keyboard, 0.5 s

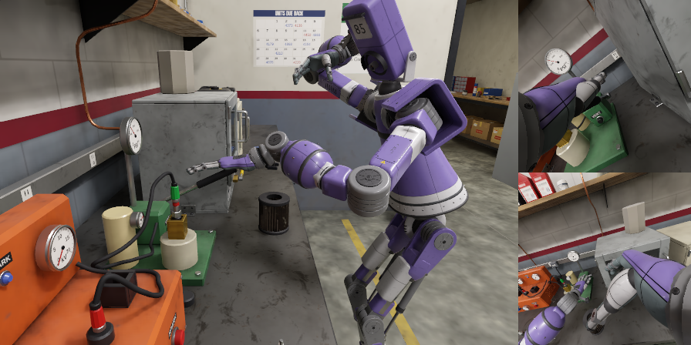R 180 38 1137, -28 65 -71, -94 -5 33, 96, tips 15 -12 123, 21 106 124, 4 106 125, -13 107 122. L -118 356 929, -42 91 -1, 91 42 -1, 28, tips 56 -104 74, 26 -141 101, 4 -153 102, -17 -145 97. Camera 1388, 0 31 95, 100 0 0

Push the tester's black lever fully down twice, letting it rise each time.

L> d8 f36 s1 j5 x1
